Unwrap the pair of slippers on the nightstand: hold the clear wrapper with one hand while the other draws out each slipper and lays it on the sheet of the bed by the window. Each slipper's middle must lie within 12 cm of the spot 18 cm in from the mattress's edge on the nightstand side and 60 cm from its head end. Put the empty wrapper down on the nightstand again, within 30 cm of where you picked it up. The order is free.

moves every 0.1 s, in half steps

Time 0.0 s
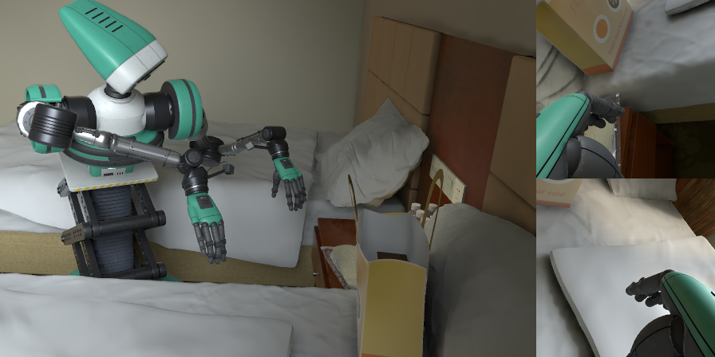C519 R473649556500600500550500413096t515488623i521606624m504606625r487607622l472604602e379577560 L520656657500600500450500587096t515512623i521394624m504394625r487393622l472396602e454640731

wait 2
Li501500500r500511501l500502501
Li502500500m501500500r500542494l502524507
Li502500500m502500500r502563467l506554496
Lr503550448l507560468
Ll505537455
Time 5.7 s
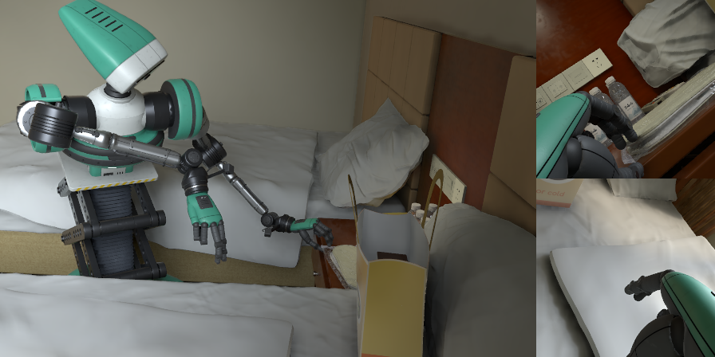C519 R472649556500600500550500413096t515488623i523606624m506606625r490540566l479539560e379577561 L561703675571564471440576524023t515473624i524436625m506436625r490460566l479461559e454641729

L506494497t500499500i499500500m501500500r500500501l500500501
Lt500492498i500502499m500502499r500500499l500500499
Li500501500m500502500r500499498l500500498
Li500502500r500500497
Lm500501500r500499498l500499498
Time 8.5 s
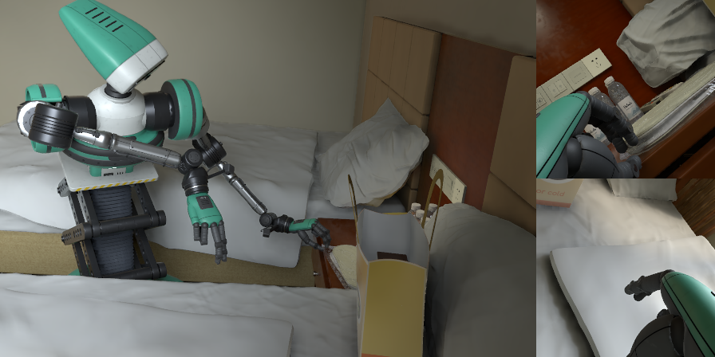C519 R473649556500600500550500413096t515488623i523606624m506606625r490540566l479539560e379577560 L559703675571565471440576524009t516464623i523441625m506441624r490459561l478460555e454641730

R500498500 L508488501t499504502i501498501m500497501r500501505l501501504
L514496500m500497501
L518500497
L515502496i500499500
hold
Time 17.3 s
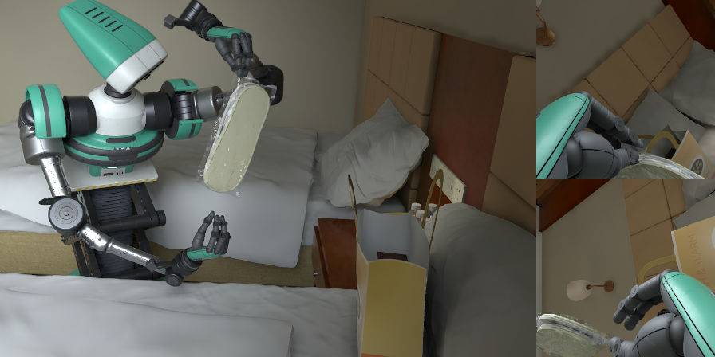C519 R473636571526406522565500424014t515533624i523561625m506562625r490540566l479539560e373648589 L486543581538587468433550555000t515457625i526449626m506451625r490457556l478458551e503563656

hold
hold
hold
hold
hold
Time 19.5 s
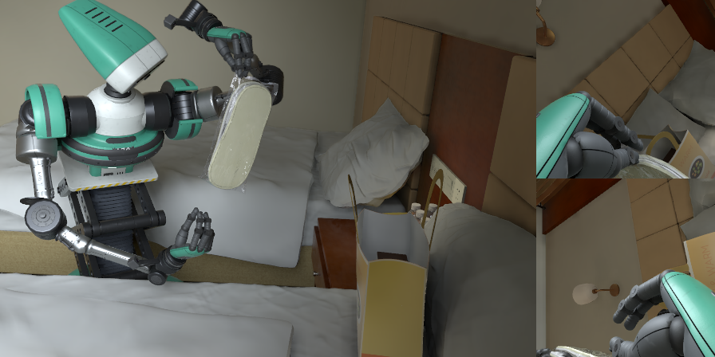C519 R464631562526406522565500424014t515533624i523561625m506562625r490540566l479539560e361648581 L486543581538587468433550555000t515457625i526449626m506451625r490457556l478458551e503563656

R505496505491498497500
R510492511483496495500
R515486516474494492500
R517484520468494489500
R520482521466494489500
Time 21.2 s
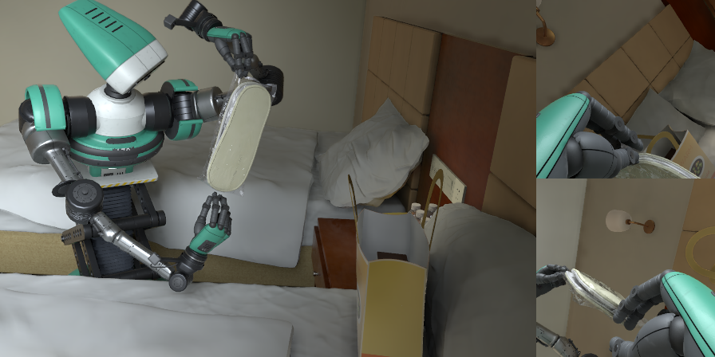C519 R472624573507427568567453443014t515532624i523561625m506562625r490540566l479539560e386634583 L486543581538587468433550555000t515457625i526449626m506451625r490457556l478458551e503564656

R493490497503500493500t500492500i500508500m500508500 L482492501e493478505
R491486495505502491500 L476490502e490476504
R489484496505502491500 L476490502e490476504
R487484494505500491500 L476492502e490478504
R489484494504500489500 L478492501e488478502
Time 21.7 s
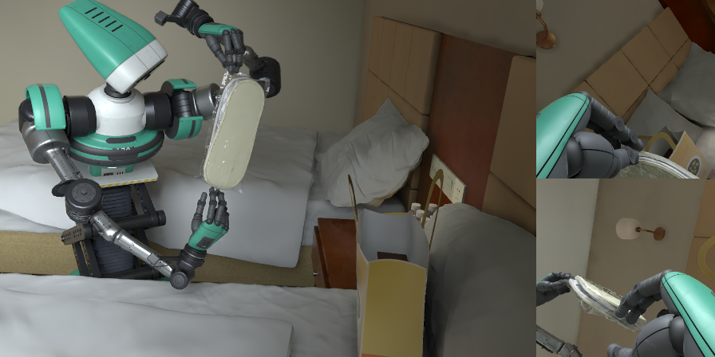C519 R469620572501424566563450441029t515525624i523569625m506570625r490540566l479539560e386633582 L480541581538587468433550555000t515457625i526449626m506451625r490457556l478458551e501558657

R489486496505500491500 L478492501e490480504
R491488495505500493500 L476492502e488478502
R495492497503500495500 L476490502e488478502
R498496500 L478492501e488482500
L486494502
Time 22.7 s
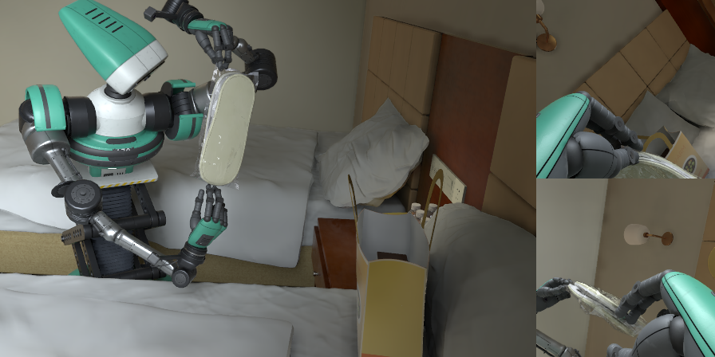C519 R467618571498423563561449439029t515525624i523569625m506570625r490540566l479539560e386634582 L474539582538587468433550555000t515457625i526449626m506451625r490457556l478458551e497552657

hold
hold
hold
hold
hold
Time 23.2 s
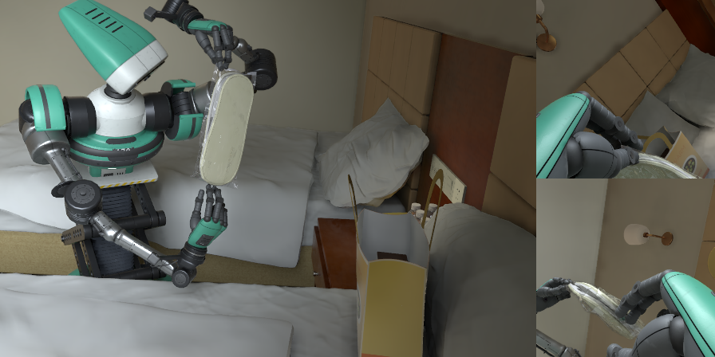C519 R467618571498423563561449439029t515525624i523569625m506570625r490540566l479539560e386634582 L474539582538587468433550555000t515457625i526449626m506451625r490457556l478458551e497552657

hold
hold
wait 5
R497498505
R493500509
R492500513 L500498500500500498500
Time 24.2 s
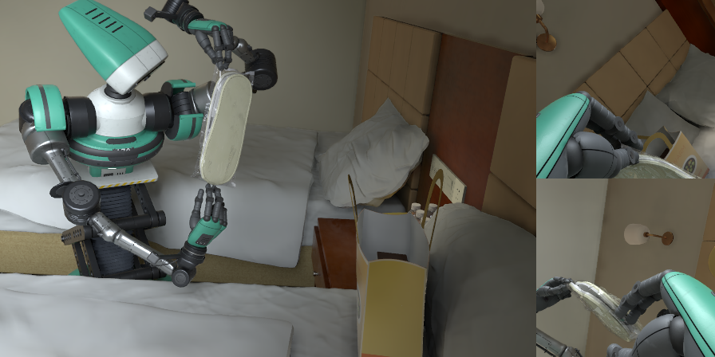C519 R467618572498423563561449439029t515525624i523569625m506570625r490540566l479539560e385634581 L474539582538587468433550555000t515457625i526449626m506451625r490457556l478458551e497552657

R491500518
R489500518
R489500518 L498500502
R489500518
R491500518
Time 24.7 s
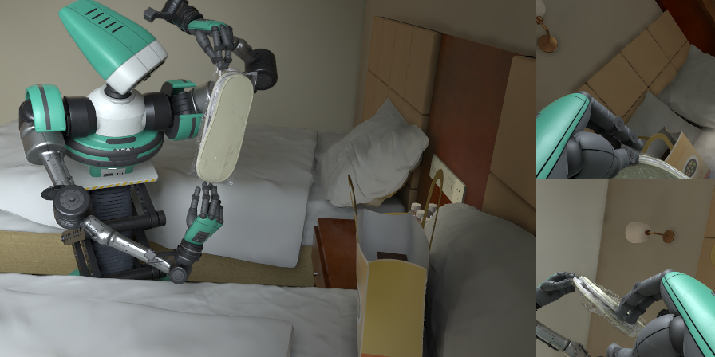C519 R464619576498423563561449439029t515525624i523569625m506570625r490540566l479539560e379637579 L474539582539586468433550555000t515457625i526449626m506451625r490457556l478458551e497552657

R492500513
R494500511
hold
hold
hold
R500502500
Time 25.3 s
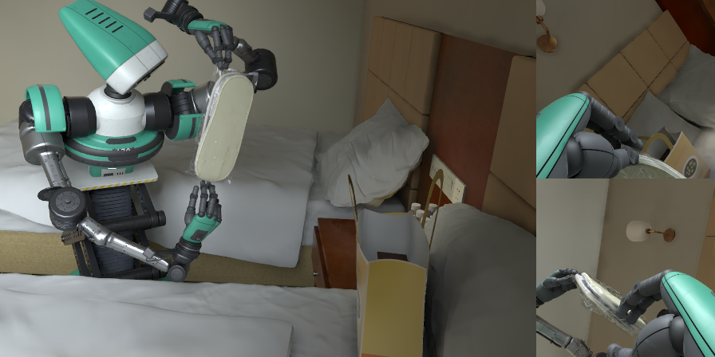C519 R463619578498423563561449439029t515525624i523569625m506570625r490540566l479539560e377638578 L475539582539586468433550555000t515457625i526449626m506451625r490457556l478458551e497552657

R500504498
R503502495
R507498491
R506492489
R507488491
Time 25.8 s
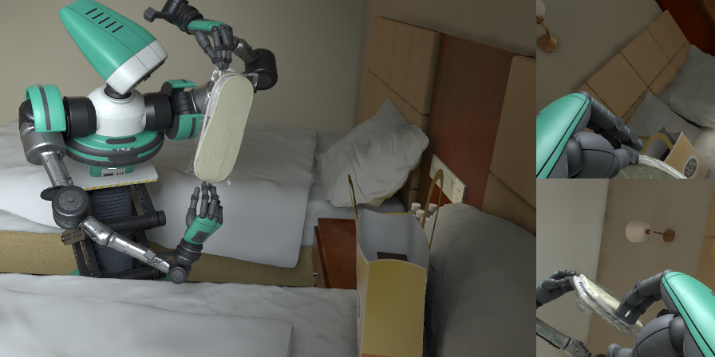C519 R464619577498423563561449439029t515525624i523569625m506570625r490540566l479539560e379637579 L475539582539586468433550555000t515457625i526449626m506451625r490457556l478458551e497552657

R505484495
R504484499
R502484502
R500484502
R500482502
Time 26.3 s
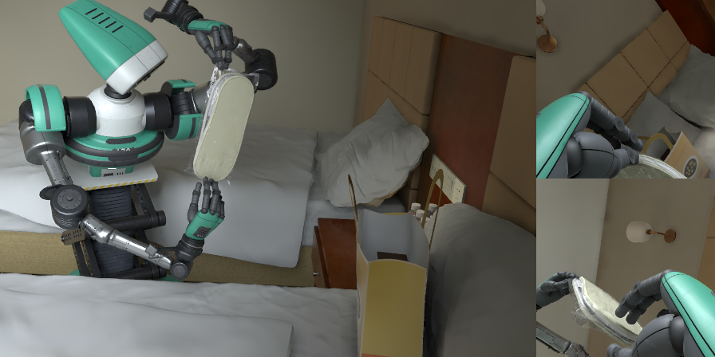C519 R465616576498423563561449439029t515525624i523569625m506570625r490540566l479539560e379636577 L475539582539586468433550555000t515457625i526449626m506451625r490457556l478458551e497552657

R501484504
hold
hold
hold
hold
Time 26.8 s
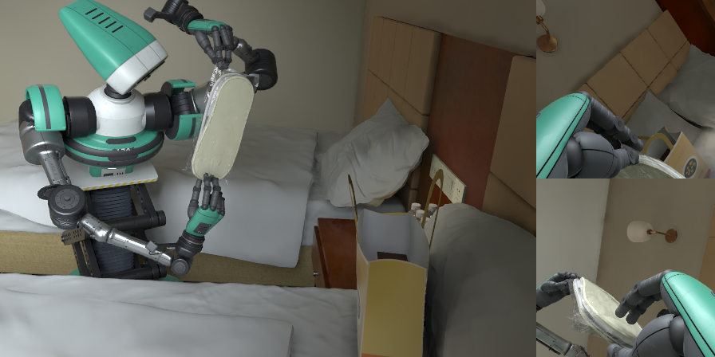C519 R465613577498423563561449439029t515525624i523569625m506570625r490540566l479539560e378636577 L475539582539586468433550555000t515457625i526449626m506451625r490457556l478458551e497552657

hold
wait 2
R500498500
hold
R502506502503500495500
R504516501511502490500e535498529
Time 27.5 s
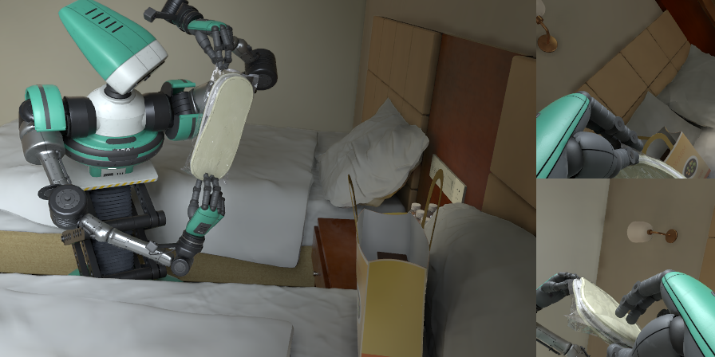C519 R465614577497422563560449439029t515525624i523569625m506570625r490540566l479539560e379636577 L474539582539586468433550555000t515457625i526449626m506451625r490457556l478458551e497552657

R505522505514502486500e544496538
R504518510514502486500e545498542
R500514512509502491500e525504529
R494504513
R490500514
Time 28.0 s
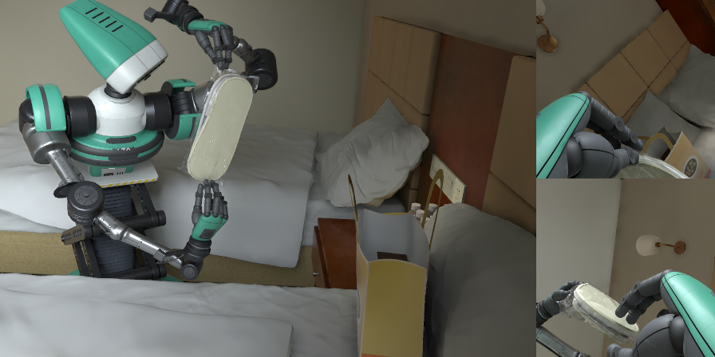C519 R465618579491417556554449433029t515525624i523569625m506570625r490540566l479539560e386636585 L475539582539586468433550555000t515457625i526449626m506451625r490457556l478458551e497552657

R490496516
R492496515
R492498513
R492496511
R493496509
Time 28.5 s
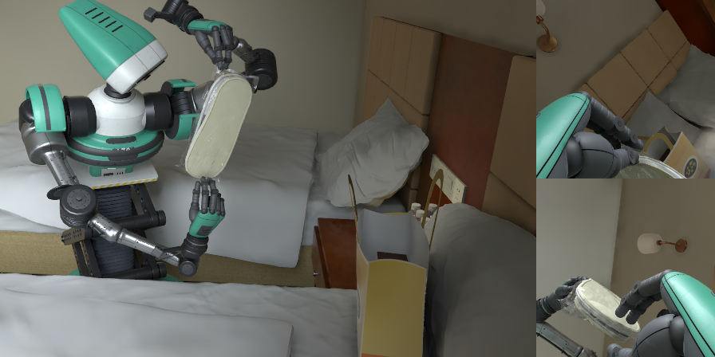C519 R463617582491417556555449433029t515525624i523569625m506570625r490540566l479539560e382637583 L475539582539586468433550555000t515457625i526449626m506451625r490457556l478458551e497552657

R497496505
hold
hold
hold
R502500498
R505500493
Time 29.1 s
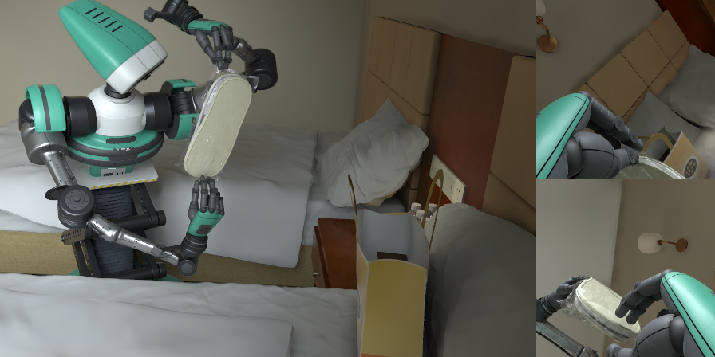C519 R463617582491417556555449433029t515525624i523569625m506570625r490540566l479539560e381638582 L474539582539586468433550555000t515457625i526449626m506451625r490457556l478458551e497552657

R506500489498500502500
R504500487497500507500
R502502486494500513500
R500502484493500521500
R495502479490500526500
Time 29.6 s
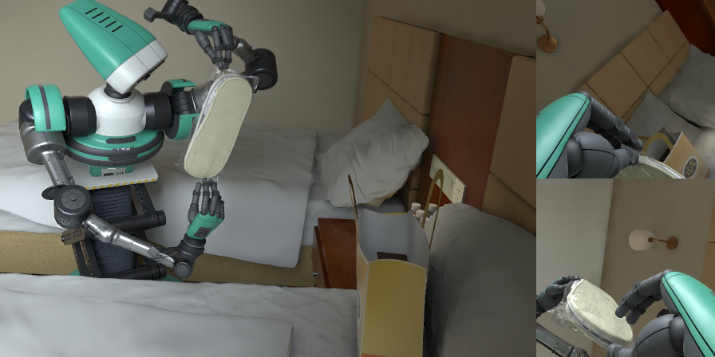C519 R464617579498419559559452435029t515525624i523569625m506570625r490540566l479539560e378637579 L475539582539586468433550555000t515457625i526449626m506451625r490457556l478458551e497552657

R488504476487500530500
R478504477485500533500
R467502481485502535500
R459496482483502535500
R455492487483502535500
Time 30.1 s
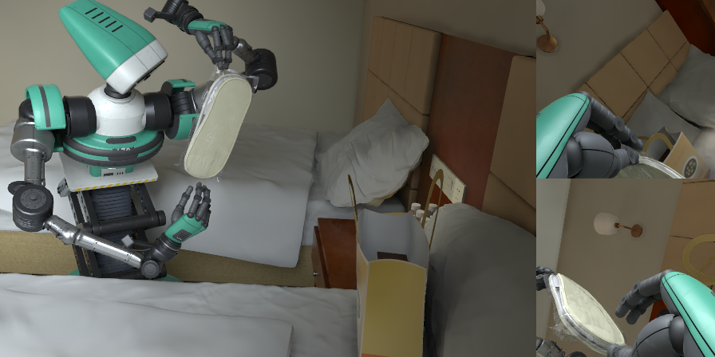C519 R459618574522430568571463440029t515525624i523569625m506570625r490540566l479539560e357632564 L475539582539586468433550555000t515457625i526449626m506451625r490457556l478458551e497552657

R460488492485500531500
R469486495486498525500
R484490499490498516500
R494496499
hold
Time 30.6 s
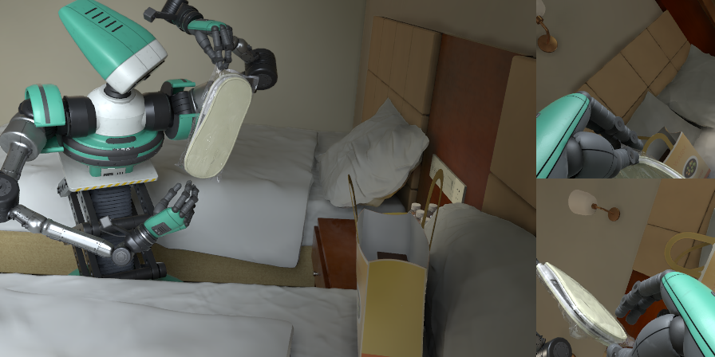C519 R453616573533442575578472443029t515525624i523569625m506570625r490540566l479539560e343624558 L474539582539586468433550555000t515457625i526449626m506451625r490457556l478458551e497552657

hold
R501502508508506499500t500504500i500497500m500498500
R500508516516514498500i500496500m500496500
R502512524524520498500
R502514526528522498500t500504499m500499500
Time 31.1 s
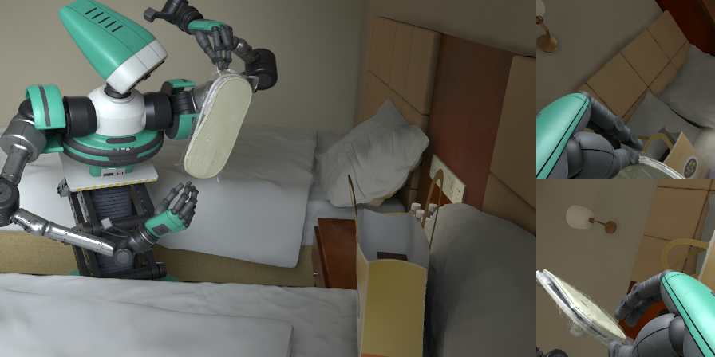C519 R453618575539435566572477435023t515528624i523566625m506566625r490540566l479539560e341629561 L474539582539586468433550555000t515457625i526449626m506451625r490457556l478458551e497552657

R502514528530524497500t501510498i500496499m500497499r500500498l500500498
R503514530532524497500t500501500i500499500m501500500r499500500l501500500
R503512530532524497500t501504499i500497499m500497499r500500499l500500499e505550542
R505512530530522499500t500495501i500502500m500500501r500500501l500500501e509546543
R506506527530520499500
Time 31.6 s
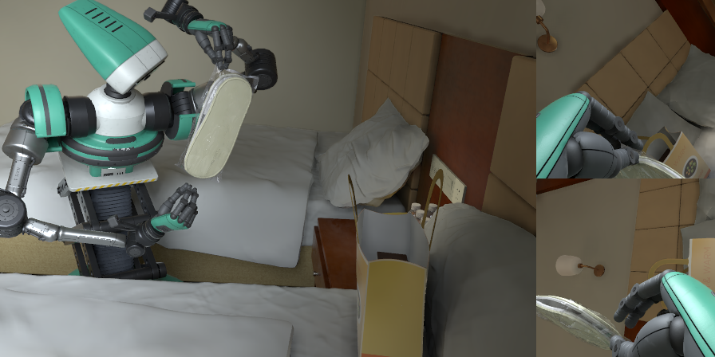C519 R454621580548421539558494418015t515534623i523563625m506564624r490540565l479539559e341642572 L474539582539586468433550555000t515457625i526449626m506451625r490457556l478458551e497552657

R510498527532520499500
R512492526535518501500
R515488528535516501500
R514486526535516501500
R514484526535518501500
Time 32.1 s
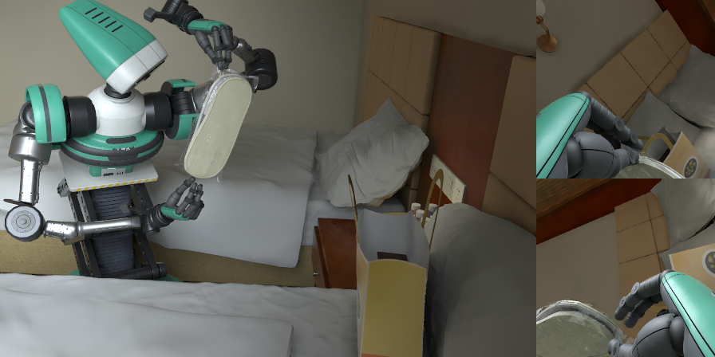C519 R458619587552415503542523412020t515529624i523565625m506565625r490540566l478539560e346653586 L474539582539586468433550555000t515457625i526449626m506451625r490457556l478458551e497552657

R516486526535516503500
R516484524533516501500
R515486516526514500500
R513490508520510501500
R514494496
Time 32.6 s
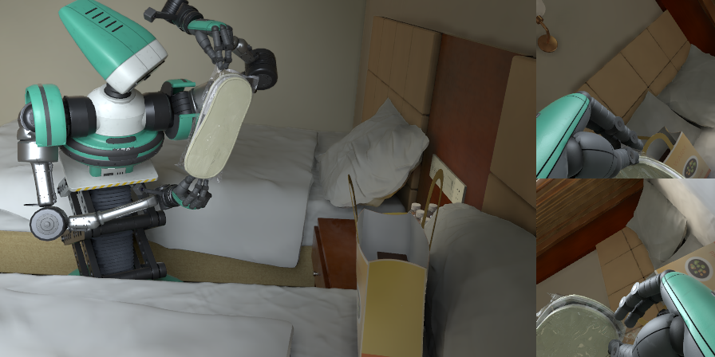C519 R462616590552418474530546417020t515529624i523565625m506565625r490540566l478539560e355659601 L475539582539586468433550555000t515457625i526449626m506451625r490457556l478458551e497552657

R512496486504502499500
R513496480
R513496480
R511498482e508494485
R511498482
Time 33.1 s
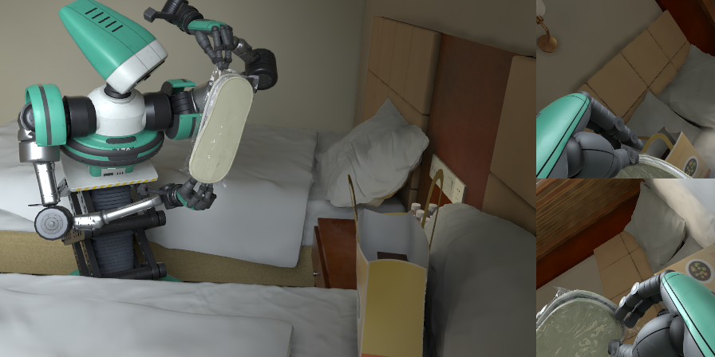C519 R465615586551419472530547417020t515529624i523565625m506565625r490540566l478539560e358658600 L475539582539586468433550555000t515457625i526449626m506451625r490457556l478458551e497552657

R511496480
R511496480
R511498482
R508498487
R505498493
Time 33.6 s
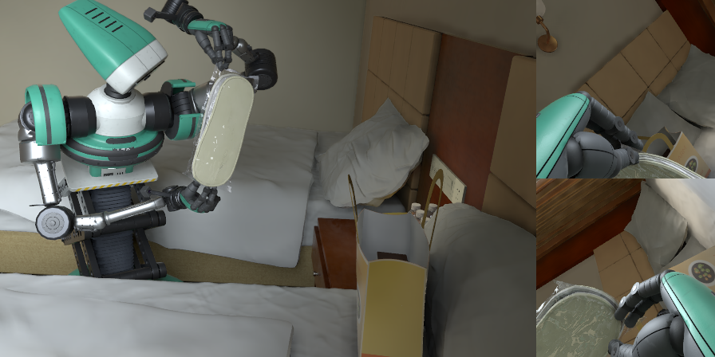C519 R468615581551419472530547417020t515529624i523565625m506565625r490540566l478539560e360657598 L475539582539586468433550555000t515457625i526449626m506451625r490457556l478458551e497552657

hold
hold
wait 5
R500500498
R502500498
R503498495
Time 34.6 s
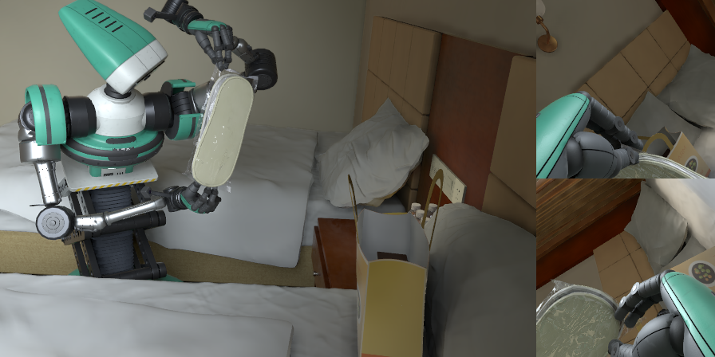C519 R469615580551419472530547417020t515529624i523565625m506565625r490540566l478539560e360657598 L474539582539586468433550555000t515457625i526449626m506451625r490457556l478458551e497552657

R503498495
R503498493
R503500493
R503498495
R503498495
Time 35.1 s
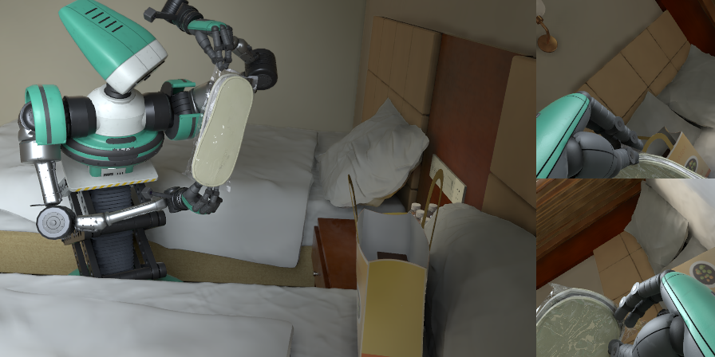C519 R470615579551419472530547417020t515529624i523565625m506565625r490540566l478539560e361657597 L475539582539586468433550555000t515457625i526449626m506451625r490457556l478458551e497552657

R503498495
R503500493
hold
R501500496
hold
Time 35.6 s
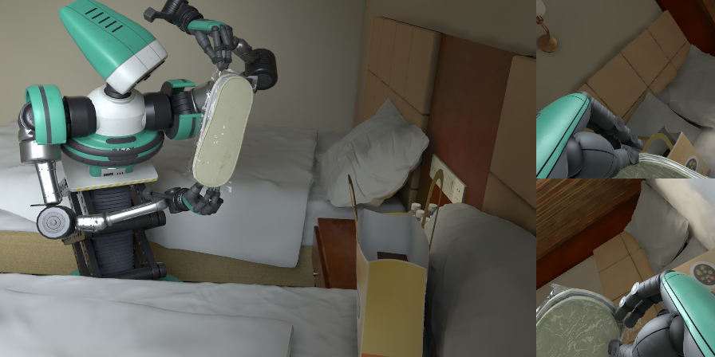C519 R470615577551419472530547417020t515529624i523565625m506565625r490540566l478539560e362656597 L475539582539586468433550555000t515457625i526449626m506451625r490457556l478458551e497552657

hold
hold
R496498501509494505500
R492498501517490507500
R490496502522488509500
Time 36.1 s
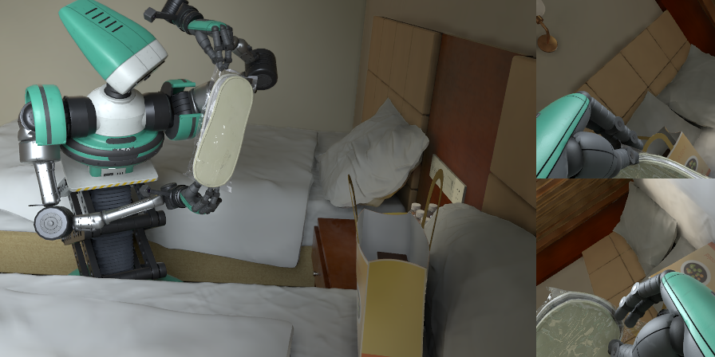C519 R470615577555423468532555423020t515529624i523565625m506565625r490540566l478539560e360657598 L474539582539586468433550555000t515457625i526449626m506451625r490457556l478458551e497552657

R492498501519490507500
R494498501513494504500
hold
hold
hold
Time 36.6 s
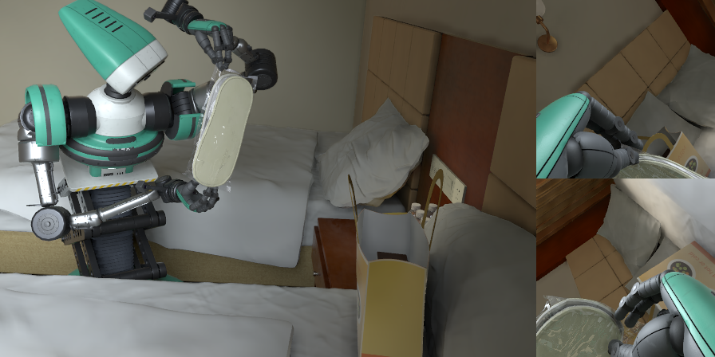C519 R469615577559427464533562428020t515529624i523565625m506565625r490540566l478539560e357658599 L475539582539586468433550555000t515457625i526449626m506451625r490457556l478458551e497552657

hold
hold
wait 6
R500500498495494497500
R499502494489488494500
R499504492486486490500
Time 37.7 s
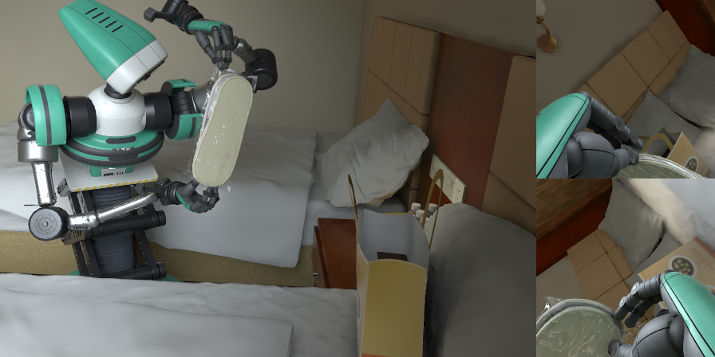C519 R469615577558425469537558428020t515529624i523565625m506565625r490540566l478539560e356657596 L475539582539586468433550555000t515457625i526449626m506451625r490457556l478458551e497552657

R499502492488486490500
R501500492493492493500
R504500489
R506498489
R506498487
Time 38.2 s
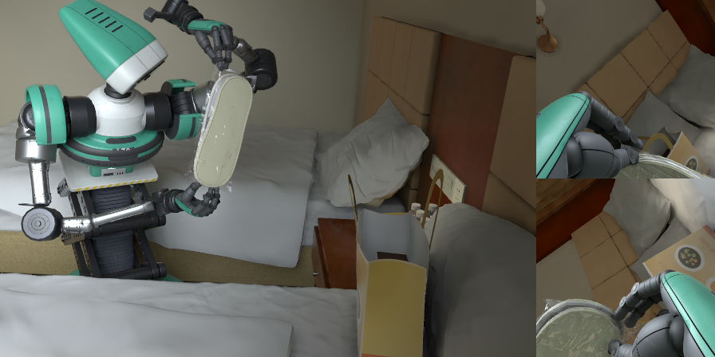C519 R470615574556420477544552427020t515529624i523565625m506565625r490540566l478539560e354656592 L475539582539586468433550555000t515457625i526449626m506451625r490457556l478458551e497552657

R506498487
R506498489
hold
R502498498
hold
hold
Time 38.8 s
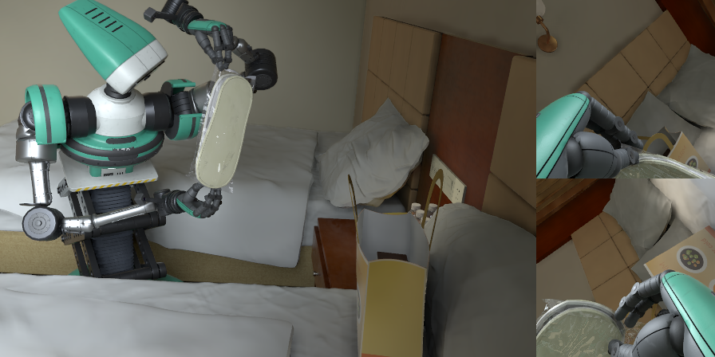C519 R471615572556420477544552427020t515529624i523565625m506565625r490540566l478539560e355655591 L474539582539586468433550555000t515457625i526449626m506451625r490457556l478458551e497552657

hold
R500490500505496505500t500496500i500503500m500503500 L498490500498498498500
R500480500507492509500t500494500i500505500m500506500 L498480500495494495500e490484504
R498474500510492513500m500505500 L496474501493492491500e487478506
R498470500512492514500 L498472502492492489500e485476506
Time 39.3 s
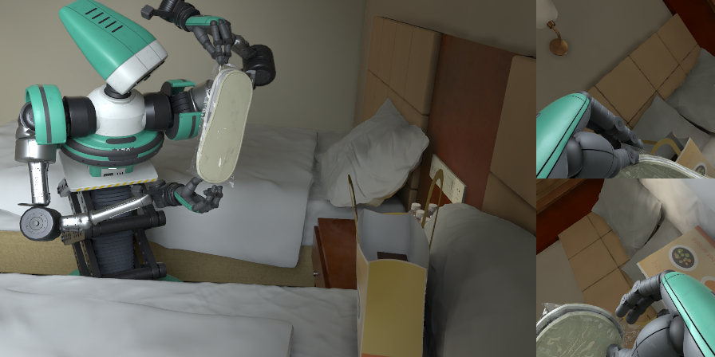C519 R471611572563426475543559432031t515524624i523570625m506570625r490540566l478539560e354655590 L474536581544583467434555550000t515457625i526449626m506451625r490457556l478458551e496549657

R502470500512490514500 L498470502492492489500e487478506
R502470498512490514500 L498470502492492489500e485478504
R500470498513490516500 L496472501492492489500e485480504
R500470500513490516500 L498474500493492491500e485480504
R502472500510490513500 L498474500493492491500e485480504
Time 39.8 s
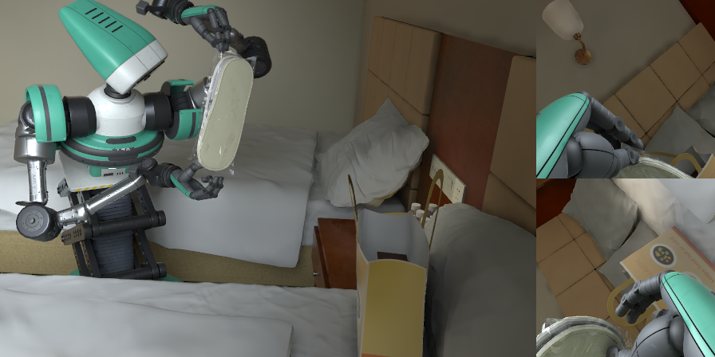C519 R472604571574438474540572444031t515524624i523570625m506570625r490540566l478539560e355652585 L475528582554577465436564542000t515457625i526449626m506451625r490457556l478458551e492544659

R502476502510492511500 L498476502495494491500e486484502
R500486502 L498486500497496494500e492492501
R500494500503498504500
hold
R500498500
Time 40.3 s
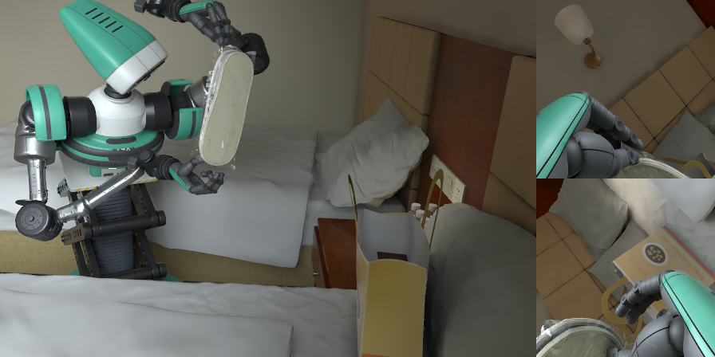C519 R472602571578443474538576447031t515524624i523570625m506570625r490540566l478539560e356649581 L474526582557574465437567539000t515457625i526449626m506451625r490457556l478458551e490542659

hold
hold
R499500494490502487500
R500500490480502477500t500508499i500498500m500496499r500500499l500500499
R502502488474498474500t500502500i500499500m500498500r500501500l501500500
R502498488472492474500t500505499i500499500m500498499
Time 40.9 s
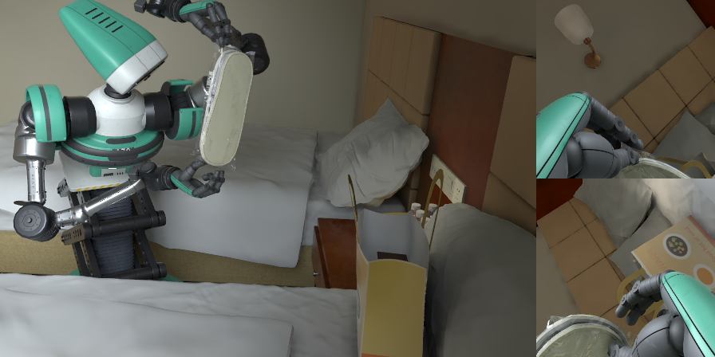C519 R472601570568428483549561438026t515528624i523569625m506568625r490540566l479539559e354651583 L474526582557574465437567539000t515457625i526449626m506451625r490457556l478458551e490542659

R500498490474490478500t501513497i500494499m500493498r500500498l500500498
R499498492479490481500t500499500i500501500m500499500r500499500l500500501
R499496492483492484500t500505499i500497500m500497500r500500499l500500499
R499494494486494490500t499492502i500501501m500503501r500500501l500500501
R500494498491494493500r500500501
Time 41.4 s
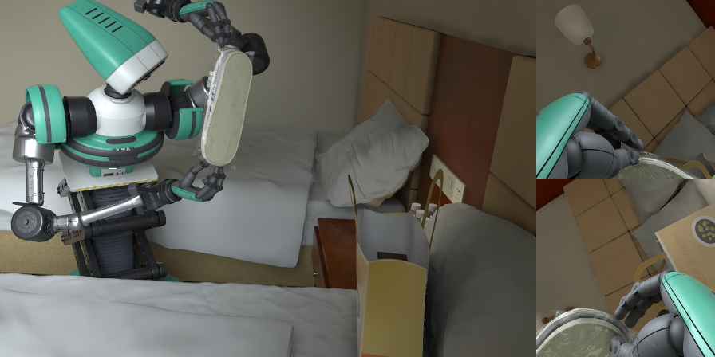C519 R472600568558418501562543434020t515530624i523567625m506565625r490540565l478539559e351653586 L474526582557574465437567539000t515457625i526449626m506451625r490457556l478458551e490542659

R500494500493496493500
hold
hold
hold
hold
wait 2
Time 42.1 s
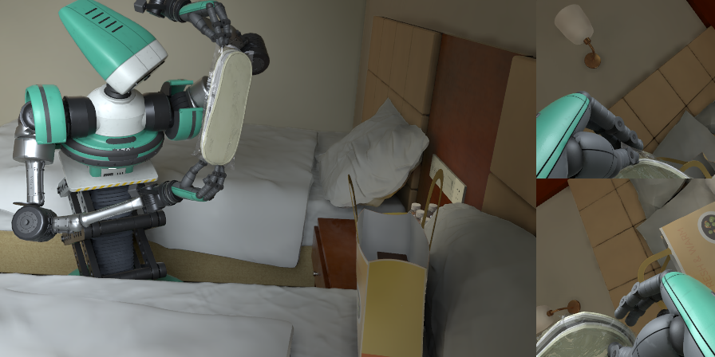C519 R472599569555417503563540434025t515527624i523567625m506567625r490540566l478539559e351653586 L474526582557574465437567539000t515457625i526449626m506451625r490457556l478458551e490542659

hold
hold
hold
R500498498495496491500
R503498495487492482500
R508500497482488476500
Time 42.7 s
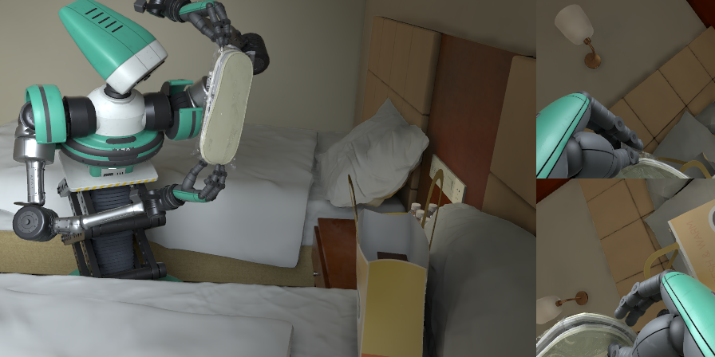C519 R472599568548413510569530434025t515527624i523567625m506567625r490540566l478539559e352653586 L474526582557574465437567539000t515457625i526449626m506451625r490457556l478458551e490542659

R508498497480486473500
R506498497480484473500
R506498497482484475500
R506496499482486476500
R504496501485488480500
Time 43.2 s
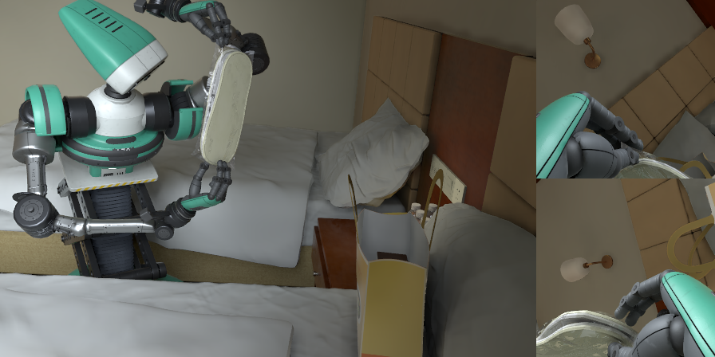C519 R473598568525408530581502441025t515527624i523567625m506567625r490540566l478539559e359641573 L474526582557574465437567539000t515457625i526449626m506451625r490457556l478458551e490542659

R502498502490494487500
hold
R500498500
hold
hold
hold
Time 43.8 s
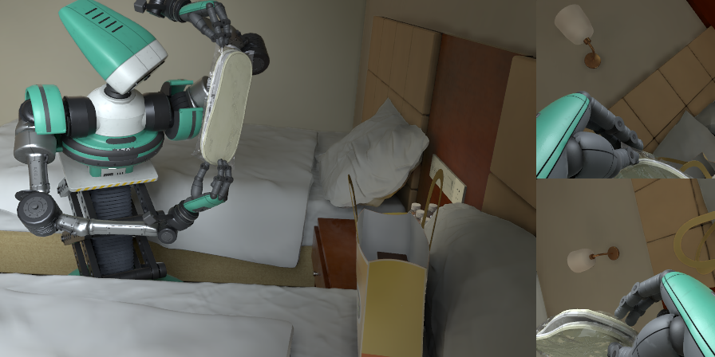C519 R473598568521408533582498442025t515526624i523567625m506567625r490540566l478539559e362639572 L474526582557574465437567539000t515457625i526449626m506451625r490457556l478458551e490542659

R498502498510506511500t500503500i500498500m500499501
R496504499518512524500t501506499m500499500
R492506503521514529500t501514496i499493498m500494498r500501498l501500498
R493504505518514527500t502521493i499489497m500490496r500500497
R493502505513508516500t501515496i499492498m500493498r500500497l501500497
